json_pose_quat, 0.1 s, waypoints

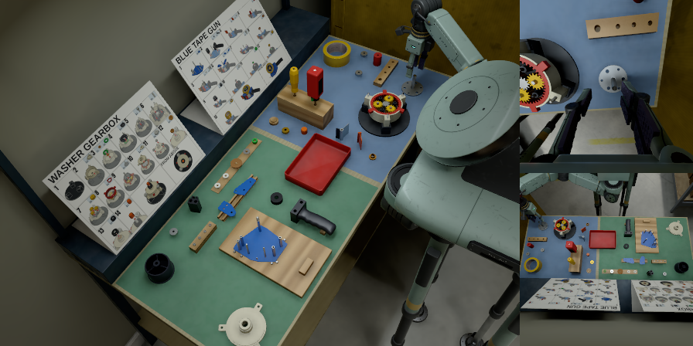R 442 -528 111, 0 2 -100, -9 -100 -2, 48. Base. Camera 39 795 1343, 40 -45 -80, -82 -56 -10
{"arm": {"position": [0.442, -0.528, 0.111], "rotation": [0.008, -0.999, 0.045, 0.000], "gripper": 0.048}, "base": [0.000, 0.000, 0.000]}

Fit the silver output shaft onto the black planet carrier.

{"arm": {"position": [0.440, -0.542, 0.107], "rotation": [0.002, -0.999, 0.045, -0.001], "gripper": 0.030}}
